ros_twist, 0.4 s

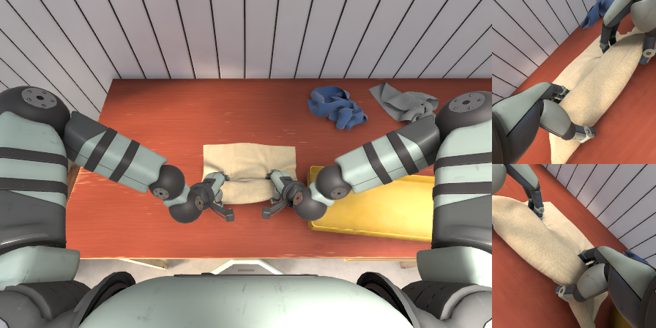R 372 -72 863, 0 22 -98, 99 14 3, 49, tips 13 12 104, 18 71 105, 4 76 105, -10 69 102. L 366 64 864, 0 -21 -98, -99 14 -3, 61, tips 13 -3 104, 18 -79 106, 4 -75 106, -11 -74 102. Base. Head 0 62. Camera 118 0 1514, 47 0 -88, 0 -100 0

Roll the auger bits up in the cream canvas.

right_twist: {linear: {x: 0.012, y: 0.000, z: 0.002}, angular: {x: 0.00, y: 0.00, z: -0.02}}
right_gripper: {position: 0.014}
right_thumb: {thumb_x: 0.001, thumb_y: 0.020, thumb_z: -0.006}
right_index: {index_x: 0.000, index_y: -0.013, index_z: -0.001}
right_middle: {middle_x: 0.000, middle_y: -0.011, middle_z: 0.000}
right_ring: {ring_x: 0.000, ring_y: -0.009, ring_z: 0.000}
left_twist: {linear: {x: 0.015, y: 0.000, z: 0.000}, angular: {x: 0.00, y: 0.00, z: 0.00}}
left_gripper: {position: 0.036}
left_thumb: {thumb_x: 0.003, thumb_y: -0.039, thumb_z: -0.005}
left_index: {index_x: 0.000, index_y: 0.029, index_z: 0.000}
left_middle: {middle_x: 0.000, middle_y: 0.004, middle_z: -0.003}
left_ring: {ring_x: 0.000, ring_y: 0.005, ring_z: 0.000}
cmd_vel: {linear: {x: 0.000, y: 0.000}, angular: {z: 0.000}}
head: {pan: 0.00, tilt: 0.00}
